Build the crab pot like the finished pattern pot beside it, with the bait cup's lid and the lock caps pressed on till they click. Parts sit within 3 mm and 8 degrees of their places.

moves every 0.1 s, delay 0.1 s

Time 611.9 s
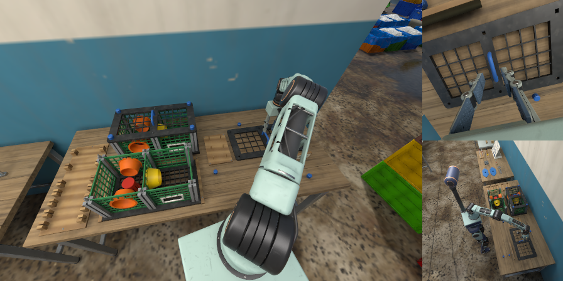C550 R588678420500600500401500485040e564568345 E480550

R500504500
hold
hold
R500508500500500500490
R499517500
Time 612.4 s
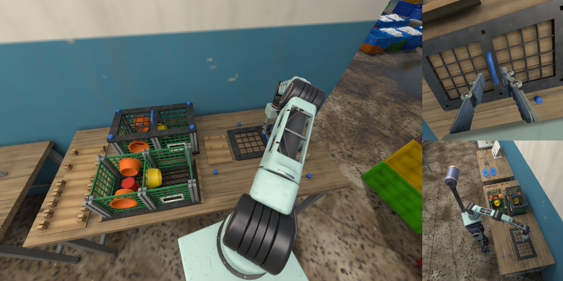C550 R588680420500600500401500485040e564571345 E480550

R499522500
R500520500
R500516500
R500510500
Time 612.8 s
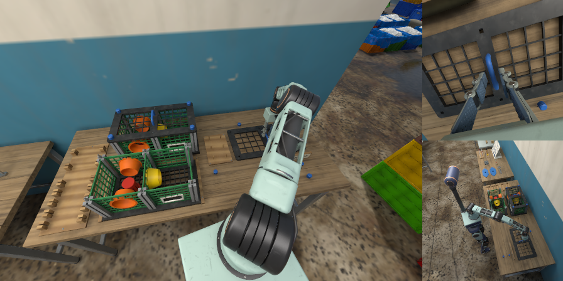C550 R588688420500600500401500485030e564577346 E480550

R501504501
hold
hold
R499500499500500500470
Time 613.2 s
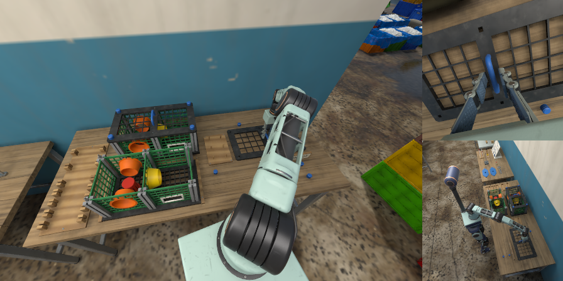C550 R588691420500600500401500485030e564579347 E480550

hold
R500500500
hold
hold
